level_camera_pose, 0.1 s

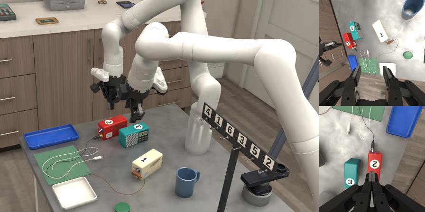R -110 835 1392, -1 100 0, -69 0 73, 0. L -23 680 1107, -14 92 35, 31 38 -87, 52. Camera 994, 5 51 86, 100 -10 0
R472709598499600500431500573000 L494670527486592535531538413052

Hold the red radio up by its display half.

R472709598500600500431500573000 L494670527485592536531539413052
